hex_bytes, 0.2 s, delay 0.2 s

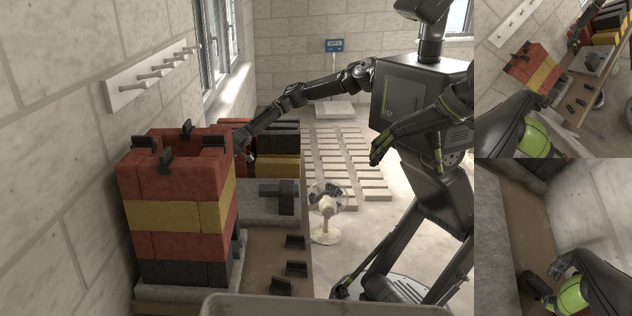R -135 748 1316, -17 94 28, -86 -1 -51, 30, tips 15 25 125, 24 69 126, 6 69 125, -10 40 66, -21 39 60. L 327 356 649, -1 100 1, 81 1 -58, 96, tips 15 12 123, 21 -106 124, 4 -106 125, -13 -107 122, -28 -104 102. Base. Camera 813, -3 44 90, 100 7 0

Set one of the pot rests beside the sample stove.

81880282C800800800B09800800800800800800800800800800800800800800800800800800800800800000800800800800800800800800800800800800800800800800800800
